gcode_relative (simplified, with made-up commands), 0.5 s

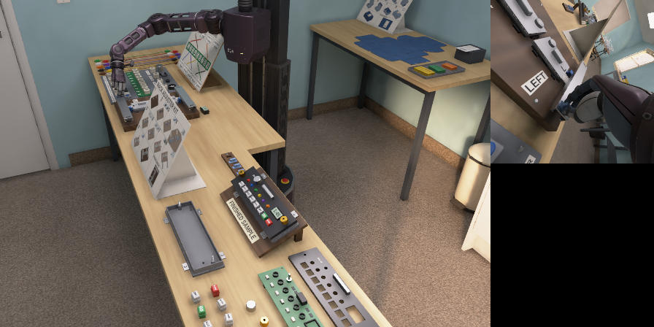R 496 -417 837, 27 -7 -96, 47 88 7, 2, tips 13 33 104, 20 49 106, 4 48 105, -8 34 48, -17 32 45. Base. Camera 1674 1211 1707, -67 -50 -55, -60 80 0

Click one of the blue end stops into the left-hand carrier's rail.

G91 G1 X-0.9 Y0.3 Z-7.0 A0.0 B0.0 C0.0 S0.0
